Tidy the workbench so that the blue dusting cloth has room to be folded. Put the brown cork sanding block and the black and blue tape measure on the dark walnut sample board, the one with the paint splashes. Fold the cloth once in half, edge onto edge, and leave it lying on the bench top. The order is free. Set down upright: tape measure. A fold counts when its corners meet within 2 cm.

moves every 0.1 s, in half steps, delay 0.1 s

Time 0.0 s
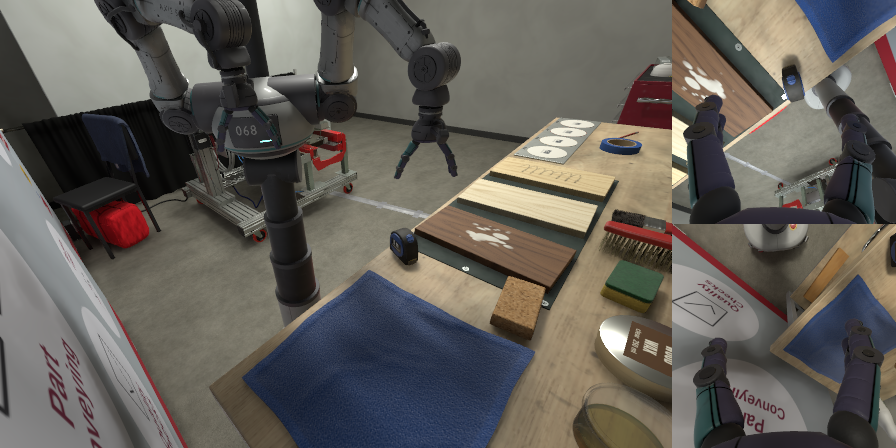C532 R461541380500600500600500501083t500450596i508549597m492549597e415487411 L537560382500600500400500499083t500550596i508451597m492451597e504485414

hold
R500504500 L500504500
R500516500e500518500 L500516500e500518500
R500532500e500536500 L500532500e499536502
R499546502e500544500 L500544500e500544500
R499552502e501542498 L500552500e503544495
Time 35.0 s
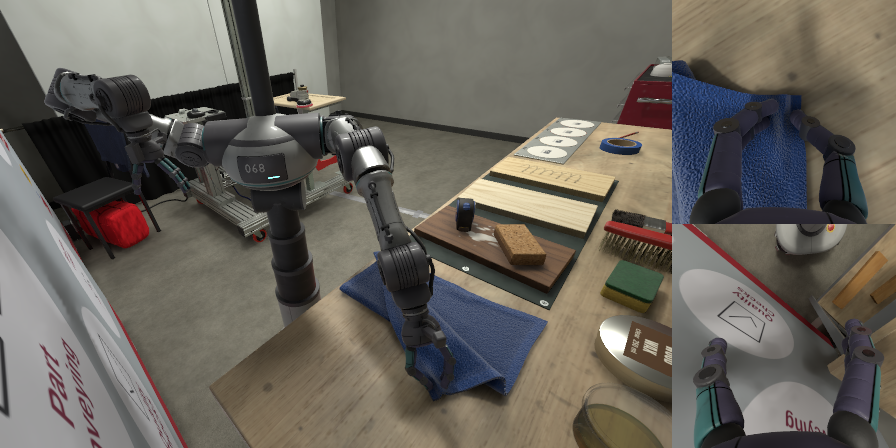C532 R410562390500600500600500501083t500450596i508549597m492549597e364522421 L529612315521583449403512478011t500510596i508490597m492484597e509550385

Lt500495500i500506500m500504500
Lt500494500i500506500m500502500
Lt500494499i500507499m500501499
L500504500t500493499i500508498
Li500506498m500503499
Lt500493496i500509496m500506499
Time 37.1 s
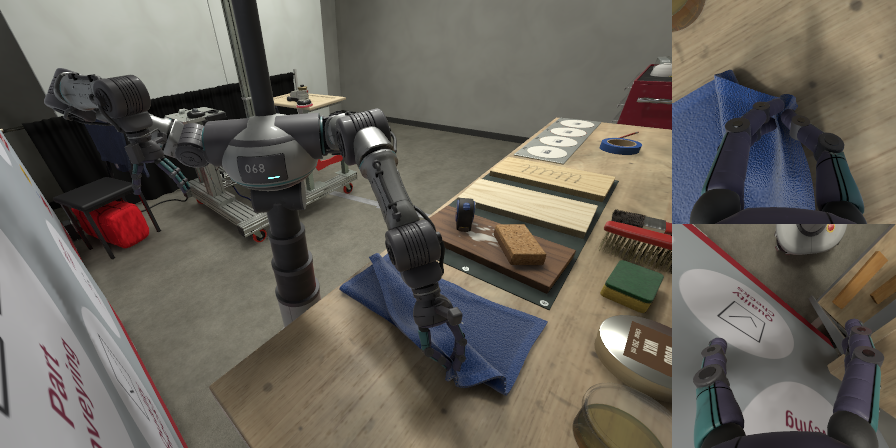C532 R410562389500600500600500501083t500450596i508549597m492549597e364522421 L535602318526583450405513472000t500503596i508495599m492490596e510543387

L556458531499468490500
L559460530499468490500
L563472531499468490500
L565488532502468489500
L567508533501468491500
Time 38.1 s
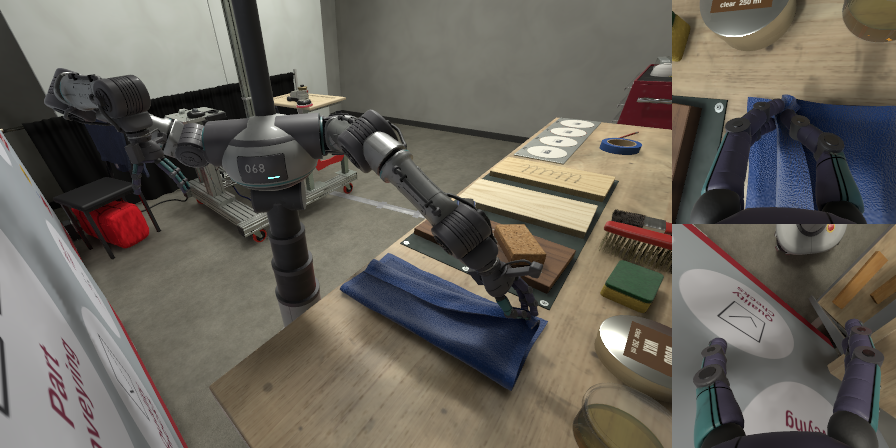C532 R410562389500600500600500501083t500450596i508549597m492549597e364522421 L569601335561575475437527427000t500503596i508495599m492490596e512546387

L526534514500498500500
L520530510m500505498
L510516506t500495497i500508496m500503499
L503504502t500505499i500498497m500499500
Lt500511500i500492498m500496501
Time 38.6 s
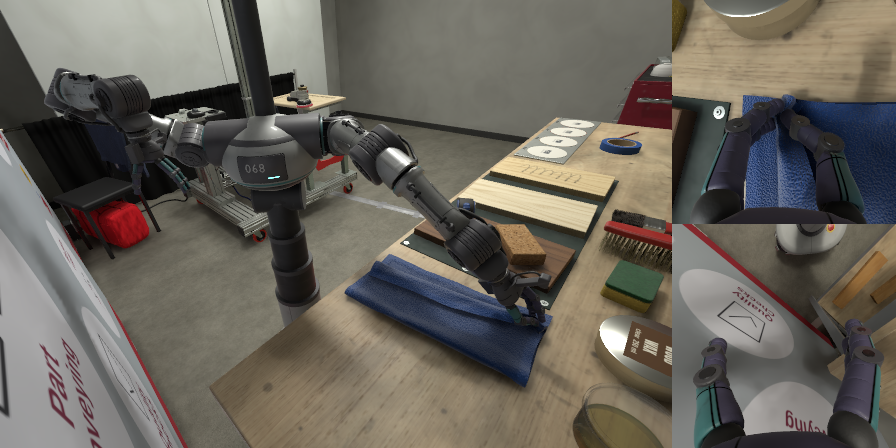C532 R410562389500600500600500501083t500450596i508549597m492549597e364522421 L575608338562575476439527426000t500503596i508495599m492490596e516552387

Lt500512500i500491498m500495501
Lt500510501i500491500
Lt500505500i500496500m500498500
Lt500501500
hold
hold
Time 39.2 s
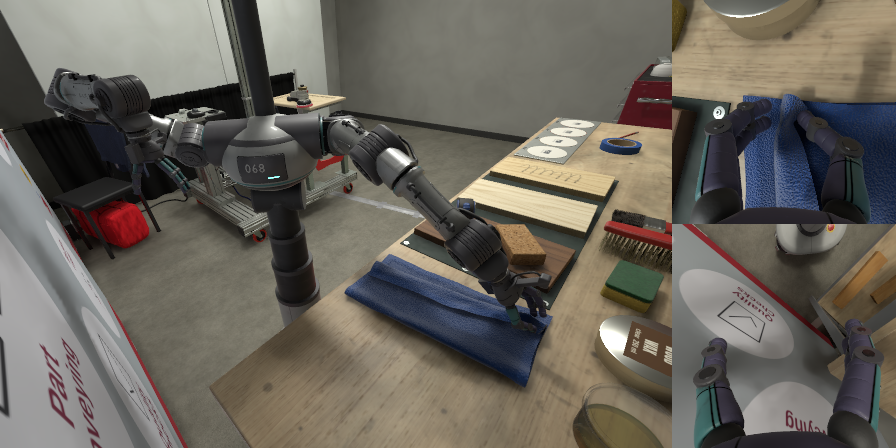C532 R410562389500600500600500501083t500450596i508549597m492549597e364522421 L575608338562575476439527426018t500516596i508486597m492486597e517552387

L492492495t500504500i500496500m500496500
L486488491t500507500i500492500m500492500
L497498501t500510500i500490500m500489500
L512510515i500492500m500492500
L522510526
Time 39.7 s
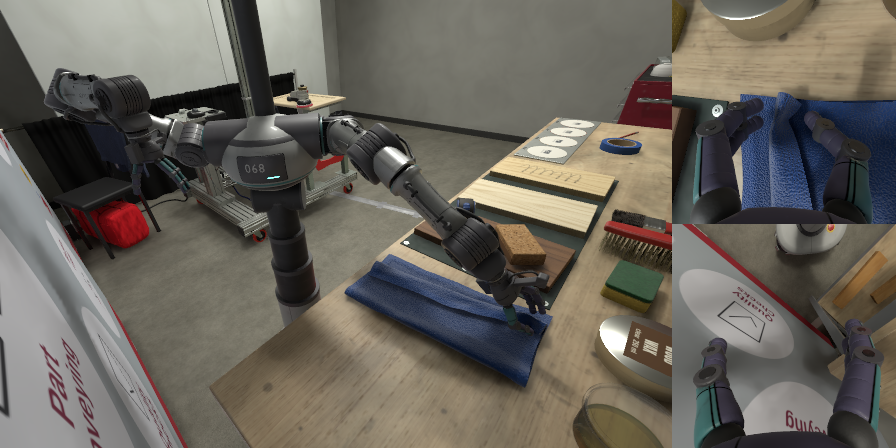C532 R409562389500600500600500501083t500450596i508549597m492549597e364522421 L574608338562575476439527426033t500523596i508478597m492478597e516552387

L525502532
L528498534
L530496535
L528488534
L525476535t500502500i500498500m500498500
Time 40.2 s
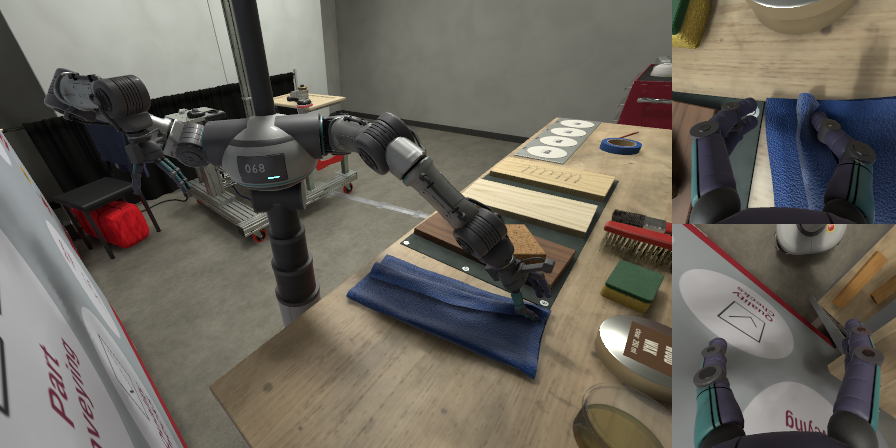C532 R410562389500600500600500501083t500450596i508549597m492549597e364522421 L581608346562575476439527426039t500526596i508475597m492475597e519548389

L517464537499500502500t500505500i500495500m500495500
L504454538498500506500t500508500i500491500m500491500
L475440532494498513500t500511500i500489500m500489500
L446426525493498519500t500511500i500489500m500488500e486408545
L432420521492498521500i500492500m500492500e480408554
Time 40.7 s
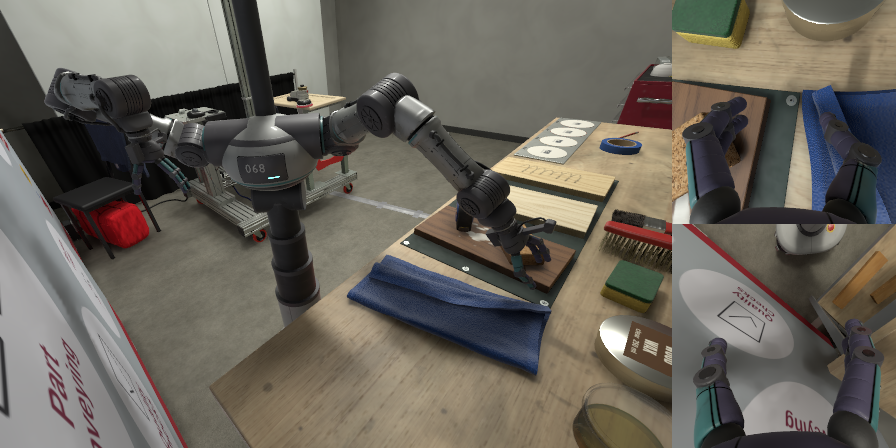C532 R410562389500600500600500501083t500450596i508549597m492549597e364522421 L580595356556578474438520425057t500535596i508466597m492466597e521533395

L433420519492498521500
L436424519494498520500
L439428518495500518500
L454444513493500515500
L470462510495498511500
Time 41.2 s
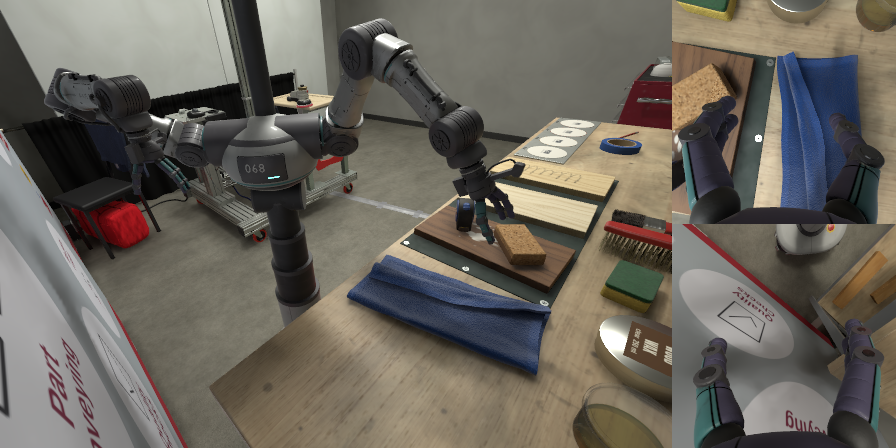C532 R410562389500600500600500501083t500450596i508549597m492549597e364522421 L562575361541586469436503423069t500540596i508460597m492460597e514511410

L485482505
L494494501
hold
hold
L485512502505500503500t500497500i500501500m500501500
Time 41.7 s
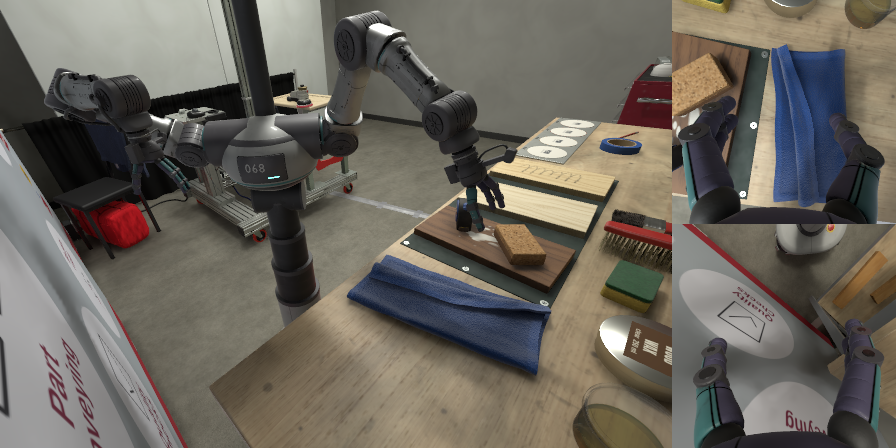C532 R410562389500600500600500501083t500450596i508549597m492549597e364522421 L559571362539587468437500423069t500541596i508460597m492460597e513508415

L465526506509498508500t500494500i500505500m500505500
L446540511516496512500
L429552515521494516500t500497500i500505500m500505500
L419558515523494519500i500505500m500505500
L417560516525494520500t500499500i500505500m500505500
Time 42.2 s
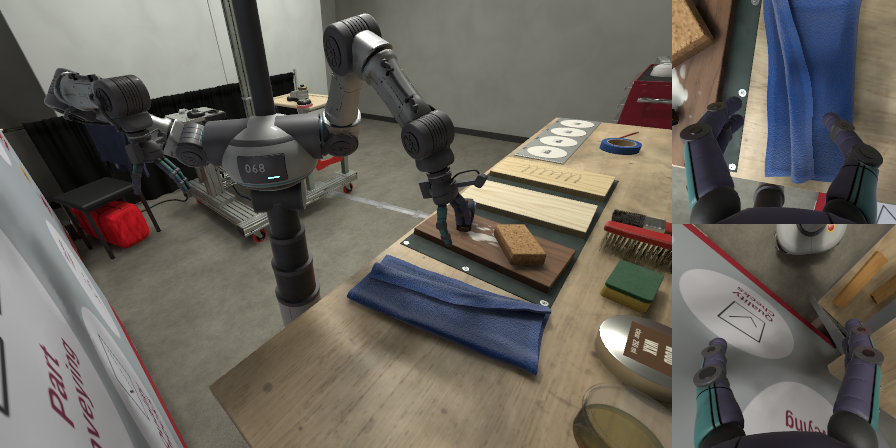C532 R410562389500600500600500501083t500450596i508549597m492549597e364522421 L545581364530594482439504421059t500535596i508465597m492465597e507509411

L417560516523492519500t500498500e481518474
L418560517523492519500t500497500
L421558516523494519500t500497500
L427558515522494518500i500503500m500503500
L450558511516496512500t500493500i500507500m500507500
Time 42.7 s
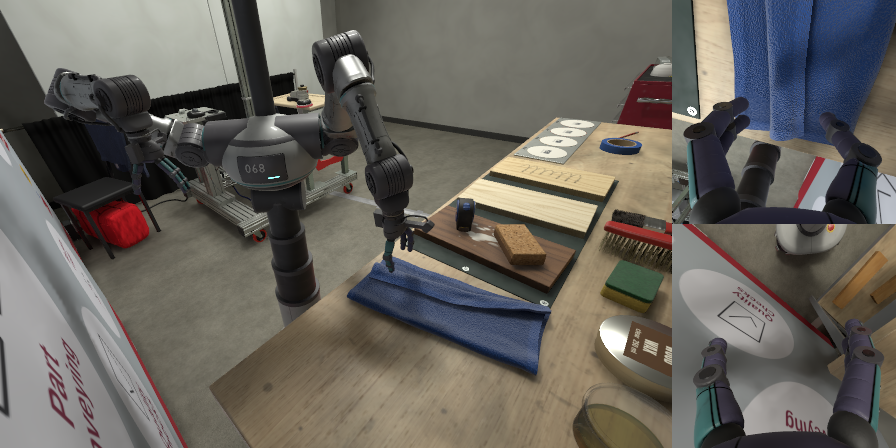C532 R410562389500600500600500501083t500450596i508549597m492549597e364522421 L524597369514599503443511419052t500533596i508469597m492469597e502515403

L477552509508498505500t500499500i500501500m500501500
L499538513i500498500m500498500
L512524522
L520510529i500498500
L523502531m500499500
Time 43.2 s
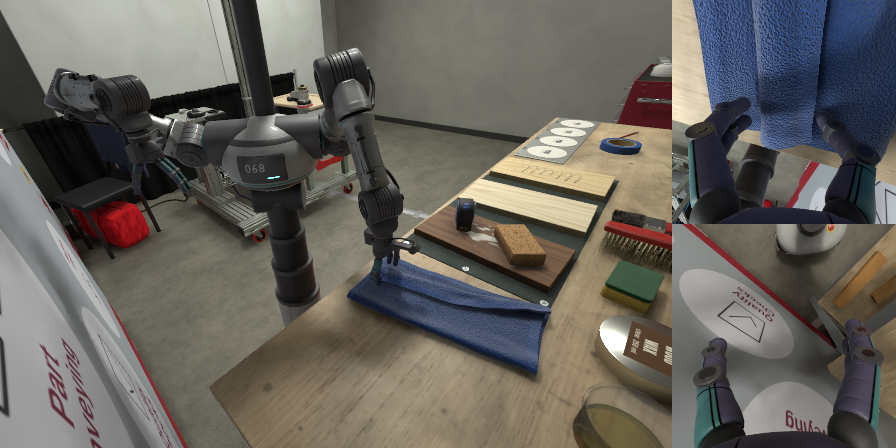C532 R410562389500600500600500501083t500450596i508549597m492549597e364522421 L519609374508599511444514418049t500531596i508470597m492470597e502521397

L525498532
L522498533
L522498533
L522496533
L523488531
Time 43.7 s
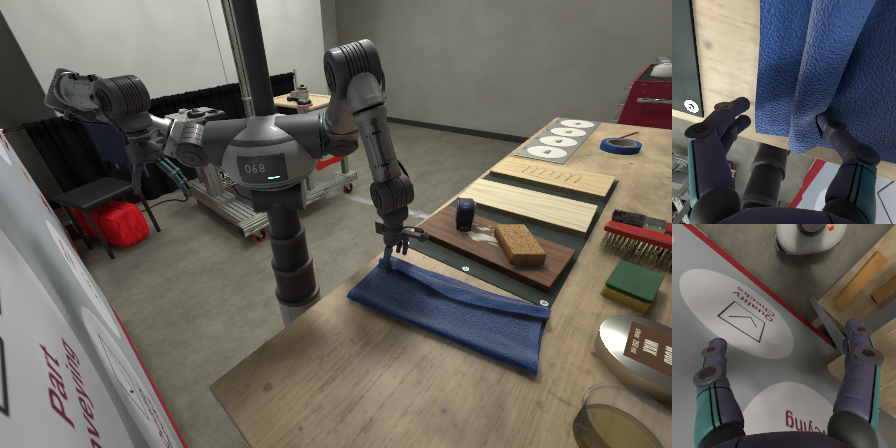C532 R410562389500600500600500501083t500450596i508549597m492549597e364522421 L525609383508599511444514418050t500531596i508470597m492470597e506518400

L521484530
L520484532
L525486532t500502500i500498500m500498500
L530486528498500499500t500505500i500494500m500495500
L537480516493500496500t500508500i500491500m500491500
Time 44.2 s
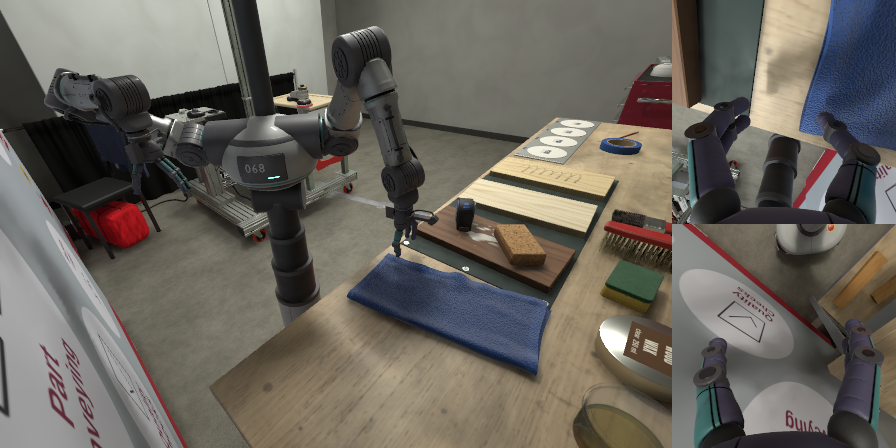C532 R410562389500600500600500501083t500450596i508549597m492549597e364522421 L532605391508599511444514418051t500532596i508469597m492469597e511514406

L545460486486502489500t500508500i500491500m500491500
L548442457480502483500m500494500
L551434445480502480500
L552434443478502479500e496486521
L553434442477502481500e501490517
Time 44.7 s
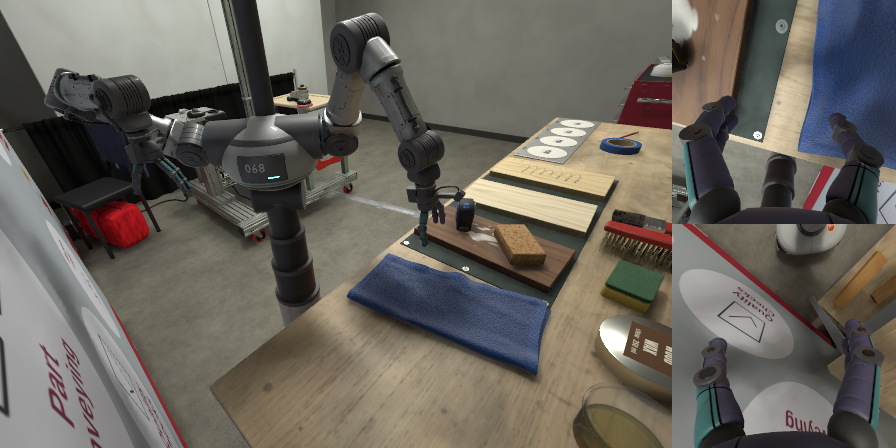C532 R409562389500600500600500501083t500450596i508549597m492549597e364522421 L545592383522597495444508418069t500540596i508460597m492460597e511509412

L552434443477502481500e501494510
L551434445478502479500
L549440448478502482500
L537454460482502487500
L524468473489500491500
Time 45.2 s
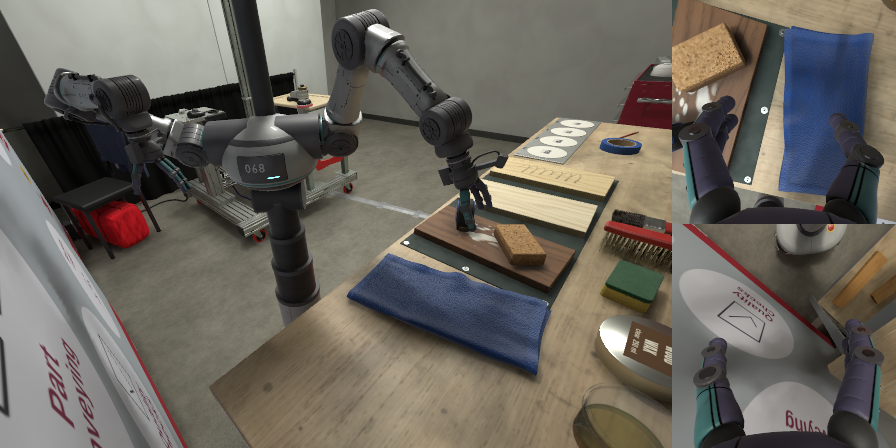C532 R410562389500600500600500501083t500450596i508549597m492549597e364522421 L559574368538589475443501418069t500541596i508460597m492460597e512508415

L511484486494500494500
hold
L500500500
hold
hold
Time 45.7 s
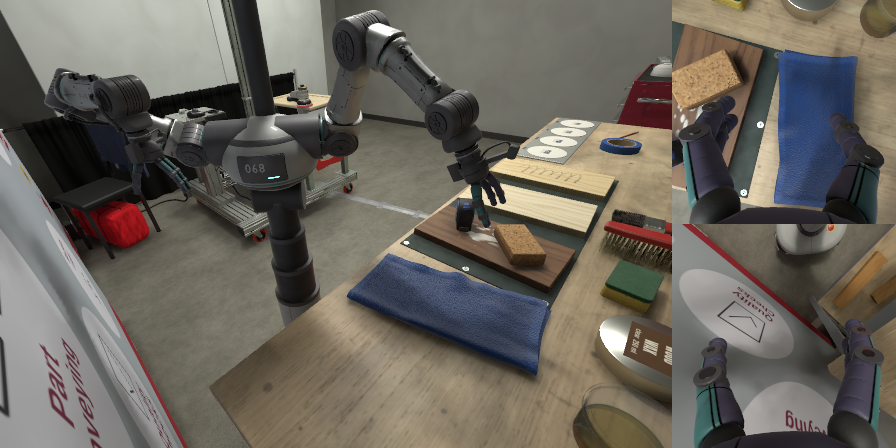C532 R410562389500600500600500501083t500450596i508549597m492549597e364522421 L562571365541586471443500418069t500541596i508460597m492460597e512508414

hold
hold
hold
hold
hold
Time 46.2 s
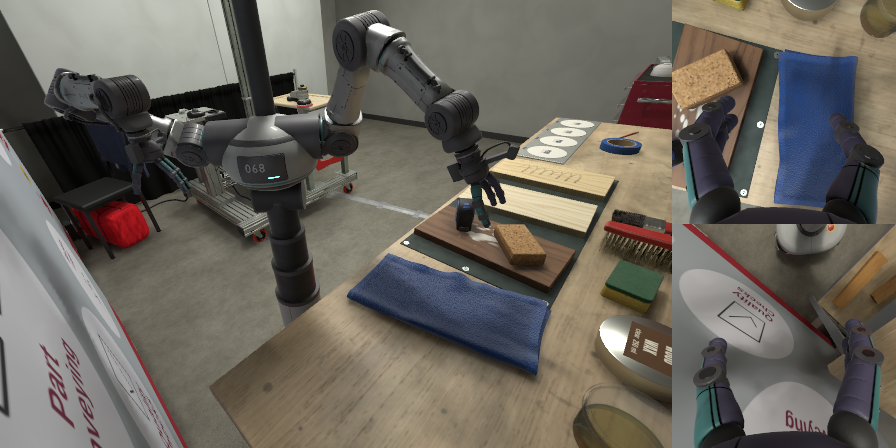C532 R410562389500600500600500501083t500450596i508549597m492549597e364522421 L562571365541586471443500418069t500541596i508460597m492460597e512508414

done
